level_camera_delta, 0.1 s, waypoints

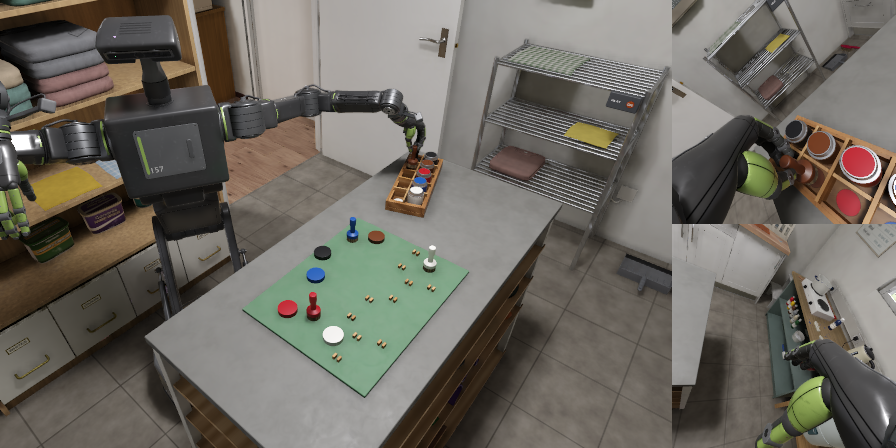R -594 527 703, 0 100 0, 34 0 -94, 96, tips 15 -12 123, 21 106 124, 4 106 125, -13 107 122, -28 104 102. L 271 788 1429, 3 100 -1, -77 2 -64, 9, tips 15 -37 124, 24 -63 125, 6 -59 124, -10 -43 56, -22 -42 51. Base. Camera 908, 0 62 78, 100 0 0

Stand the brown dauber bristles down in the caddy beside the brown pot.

R500500500500500500500 L499525500501500501491t502489497i499507498m500504498r500500500l501501500 B500500500
